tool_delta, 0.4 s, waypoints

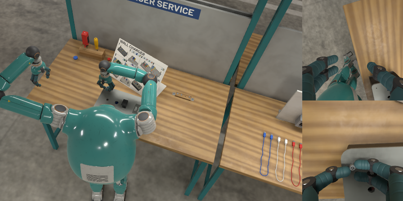R -182 1625 1236, 0 100 0, 95 0 -31, 5, tips 0 -12 129, 12 11 131, -12 9 130. L -542 1420 1123, 0 100 0, 59 0 81, 55, tips 0 37 146, 12 -36 147, -12 -35 146. Base. Camera 1737, 6 81 58, 100 -8 0

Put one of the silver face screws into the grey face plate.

R498510507500500500499t500501500i500499499m500500500 L500500500500500500499t500500500i500501500m500500500 B500500500
